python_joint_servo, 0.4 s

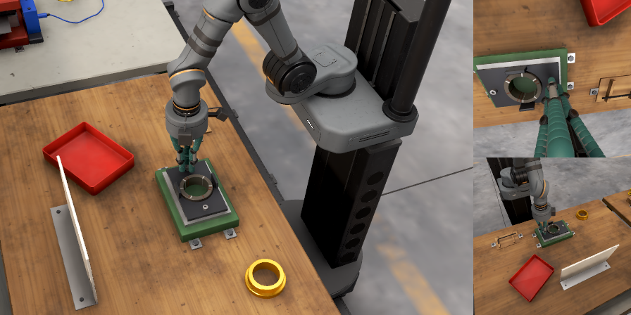R joints -16 12 20 132 -8 33 -42, 480 66 70, -1 0 -100, 61 -79 -1, 12. Torso joints 780. Base. Camera 820 1041 1209, -30 -61 -73, -92 38 6
arm.servo_j([-0.287, 0.213, 0.351, 2.303, -0.135, 0.572, -0.737])
arm.gripper.move(0.012)
torso.move(0.780)
base.move(0.000, 0.000, 0.000)

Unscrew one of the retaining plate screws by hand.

arm.servo_j([-0.137, -0.022, 0.344, 2.316, -0.140, 0.556, -1.556])
arm.gripper.move(0.007)
